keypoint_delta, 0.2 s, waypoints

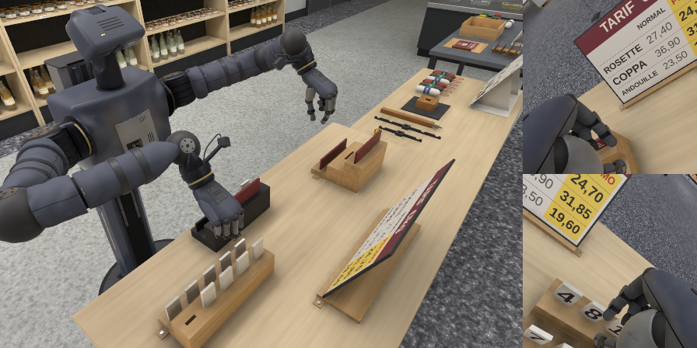R -76 593 558, -1 100 0, 77 1 -64, 7, tips 15 31 124, 16 63 126, 7 44 74, -10 40 66, -21 39 59. L 164 487 907, 0 100 0, -83 0 56, 8, tips 15 -31 125, 16 -63 126, 7 -44 74, -10 -40 66, -21 -39 59. Camera 758, 0 61 80, 100 0 0

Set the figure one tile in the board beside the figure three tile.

R495513451498501501505500496t500500500i500500500m500500499r500500500l500499499 L500500500t500500500i499500500m500500500r500500500l500500500
